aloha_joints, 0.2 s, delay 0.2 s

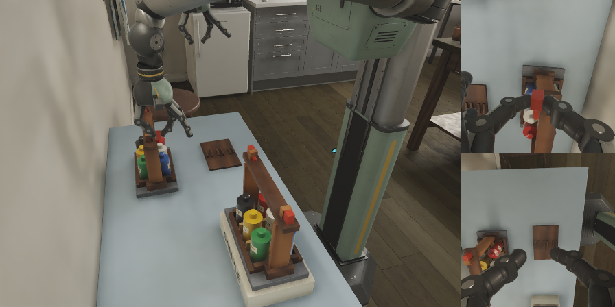R joints 135 47 -126 121 -75 24 -25, 455 -261 365, 0 -1 -100, -100 -4 0, 25, tips 0 -22 145, 23 103 129, 0 20 146, -23 102 129. L joints 103 10 -119 70 -68 19 -29, 633 87 233, 3 0 -100, 100 1 3, 7, tips 0 12 144, 23 -79 145, 0 -13 146, -23 -78 145. Torso joints 834. Base. Camera 646 821 657, -23 -79 -57, -96 27 0
[1.802, 0.181, -2.075, 1.226, -1.187, 0.339, -0.501, 0.06, 0.000, 0.012, 0.144, 0.023, -0.079, 0.145, 0.000, -0.013, 0.146, -0.023, -0.078, 0.145, 2.354, 0.821, -2.194, 2.111, -1.310, 0.425, -0.431, 0.20, 0.000, -0.022, 0.145, 0.023, 0.103, 0.129, 0.000, 0.020, 0.146, -0.023, 0.102, 0.129, 0.834, 0.000, 0.000, 0.000]

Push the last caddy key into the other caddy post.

[1.753, 0.124, -2.119, 1.067, -1.158, 0.372, -0.583, 0.00, 0.000, -0.008, 0.133, 0.023, -0.078, 0.145, 0.000, 0.020, 0.127, -0.023, -0.078, 0.145, 2.355, 0.821, -2.194, 2.113, -1.310, 0.426, -0.430, 0.20, 0.000, -0.022, 0.144, 0.023, 0.102, 0.130, 0.000, 0.021, 0.146, -0.023, 0.102, 0.129, 0.834, 0.000, 0.000, 0.000]
